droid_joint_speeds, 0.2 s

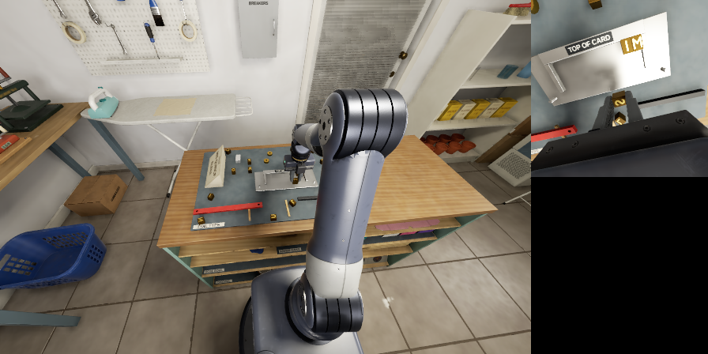R joints 5 33 89 0 58 -5, 500 -39 80, 0 0 -100, 0 -100 0, 23. Torso joints 512. Base. Head -6 49. Camera 19 145 655, 66 -7 -75, -11 -99 0

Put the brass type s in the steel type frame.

[0.02, 0.21, -0.36, 0.00, 0.16, -1.92, 0.90, 0.000, 0.000, 0.000, 0.00, 0.00, 0.00]
